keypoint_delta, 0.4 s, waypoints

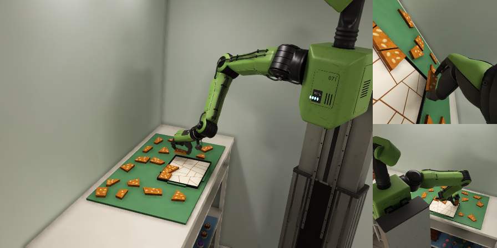R 26 706 1501, 1 88 48, -93 -17 34, 34, tips 14 12 124, 15 79 125, 6 44 67, -10 41 60. Base. Camera 1618, 3 36 93, 100 -7 0

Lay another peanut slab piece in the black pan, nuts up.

R496524504496502492524511484t500505500i501495500m500500500r500500500 B500500500
